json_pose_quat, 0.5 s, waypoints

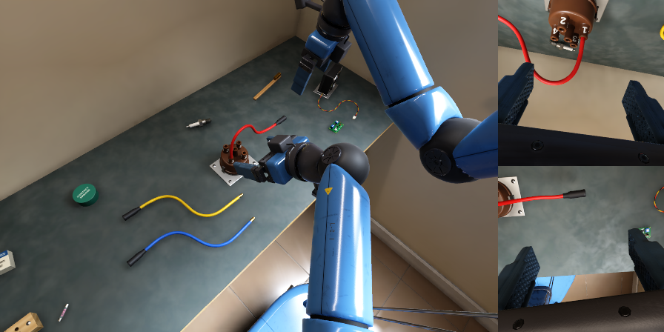R 528 -334 247, 13 -3 -99, 12 -99 4, 94. L 483 -121 173, 75 1 -66, -1 100 -1, 94. Camera 267 164 676, 35 -42 -84, -69 -72 7
{"right": {"position": [0.528, -0.334, 0.247], "rotation": [0.017, 0.996, 0.060, 0.063], "gripper": 0.094}, "left": {"position": [0.483, -0.121, 0.173], "rotation": [0.412, -0.007, 0.911, 0.000], "gripper": 0.094}}

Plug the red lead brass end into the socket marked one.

{"done": true}
